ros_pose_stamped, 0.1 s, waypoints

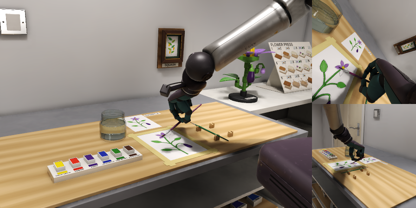R 518 207 47, 11 -25 -96, 94 34 2, 0, tips 17 37 106, 19 53 109, 7 44 65, -10 42 58, -21 40 53. Base. Camera -306 469 359, 94 -20 -28, -19 -98 4
pose: {position: {x: 0.5180, y: 0.2071, z: 0.0465}, orientation: {x: 0.572, y: 0.808, z: -0.073, w: 0.119}}
gripper: {position: 0.0000}
thumb: {thumb_x: 0.0175, thumb_y: 0.0369, thumb_z: 0.1064}
index: {index_x: 0.0193, index_y: 0.0526, index_z: 0.1085}
middle: {middle_x: 0.0065, middle_y: 0.0442, middle_z: 0.0646}
ring: {ring_x: -0.0104, ring_y: 0.0424, ring_z: 0.0577}
little: {little_x: -0.0210, little_y: 0.0399, little_z: 0.0532}
base: {forward: 0.0000, left: 0.0000, turn_left: 0.000}

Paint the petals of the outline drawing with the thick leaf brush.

pose: {position: {x: 0.5208, y: 0.2067, z: 0.0465}, orientation: {x: 0.573, y: 0.807, z: -0.076, w: 0.123}}
gripper: {position: 0.0005}
thumb: {thumb_x: 0.0185, thumb_y: 0.0393, thumb_z: 0.1042}
index: {index_x: 0.0194, index_y: 0.0495, index_z: 0.1060}
middle: {middle_x: 0.0065, middle_y: 0.0444, middle_z: 0.0653}
ring: {ring_x: -0.0106, ring_y: 0.0426, ring_z: 0.0572}
little: {little_x: -0.0203, little_y: 0.0399, little_z: 0.0536}
base: {forward: -0.0009, left: -0.0004, turn_left: 0.000}
